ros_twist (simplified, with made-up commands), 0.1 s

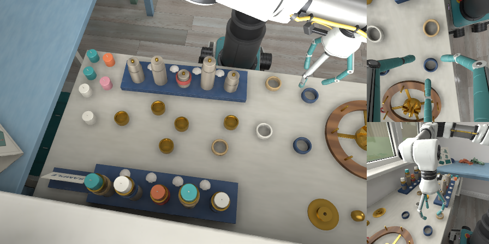R 350 168 113, 0 -1 -100, -72 70 -1, 64, tips 0 -38 200, 33 20 200, -33 19 199. Base. Camera 812 -128 779, -38 -8 -92, -14 99 -3

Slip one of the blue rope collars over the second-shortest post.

twist: {linear: {x: -0.002, y: 0.067, z: -0.187}, angular: {x: -0.02, y: 0.00, z: 0.12}}
gripper: {position: 0.064}
thumb: {thumb_x: 0.000, thumb_y: 0.000, thumb_z: 0.000}
index: {index_x: 0.000, index_y: 0.000, index_z: 0.000}
middle: {middle_x: 0.000, middle_y: 0.000, middle_z: 0.000}
cmd_vel: {linear: {x: 0.000, y: 0.000}, angular: {z: 0.00}}
